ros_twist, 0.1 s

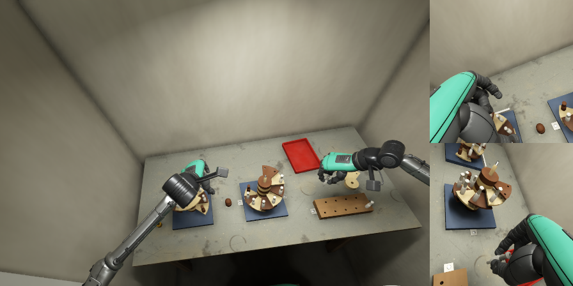R 470 -206 1033, -5 2 -100, 61 79 -1, 0, tips 15 35 124, 16 55 125, 6 44 65, -9 41 57, -21 40 52. L 491 193 1126, 4 -26 -97, -99 -11 -1, 42, tips 16 -8 124, 15 -85 125, 6 -44 74, -10 -40 66, -22 -39 59. Base. Camera 158 139 1741, 62 2 -79, -11 -99 -12

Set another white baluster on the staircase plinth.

right_twist: {linear: {x: 0.103, y: 0.207, z: 0.067}, angular: {x: 0.00, y: 0.01, z: 0.10}}
right_gripper: {position: 0.000}
right_thumb: {thumb_x: 0.000, thumb_y: 0.000, thumb_z: 0.000}
right_index: {index_x: 0.000, index_y: 0.000, index_z: 0.000}
right_middle: {middle_x: 0.000, middle_y: 0.000, middle_z: 0.000}
right_ring: {ring_x: 0.000, ring_y: 0.000, ring_z: 0.000}
right_little: {little_x: 0.000, little_y: 0.000, little_z: 0.000}
left_twist: {linear: {x: -0.025, y: 0.228, z: 0.040}, angular: {x: 0.13, y: 0.02, z: -0.13}}
left_gripper: {position: 0.042}
left_thumb: {thumb_x: 0.000, thumb_y: 0.000, thumb_z: 0.000}
left_index: {index_x: 0.000, index_y: 0.000, index_z: 0.000}
left_middle: {middle_x: 0.000, middle_y: 0.000, middle_z: 0.000}
left_ring: {ring_x: 0.000, ring_y: 0.000, ring_z: 0.000}
left_little: {little_x: 0.000, little_y: 0.000, little_z: 0.000}
cmd_vel: {linear: {x: 0.000, y: 0.000}, angular: {z: 0.00}}
